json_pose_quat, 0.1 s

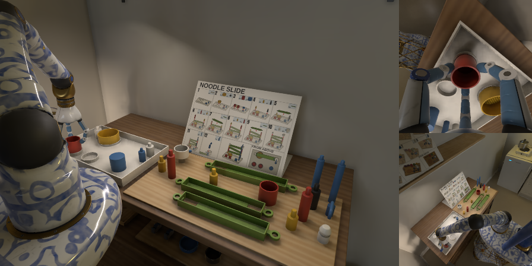R 395 415 66, -3 6 -100, 100 8 -2, 49, tips 0 -32 146, 28 16 146, -29 16 146. Base. Camera -151 -484 554, 78 45 -44, 50 -87 0
{"arm": {"position": [0.395, 0.415, 0.066], "rotation": [0.030, -0.679, -0.733, -0.013], "gripper": 0.049, "thumb": [0.000, -0.032, 0.146], "index": [0.028, 0.016, 0.146], "middle": [-0.029, 0.016, 0.146]}, "base": [0.000, 0.000, 0.000]}

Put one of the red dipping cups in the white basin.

{"arm": {"position": [0.393, 0.417, 0.060], "rotation": [0.005, -0.679, -0.734, -0.007], "gripper": 0.035, "thumb": [0.000, -0.018, 0.141], "index": [0.009, 0.005, 0.138], "middle": [-0.009, 0.004, 0.138]}}
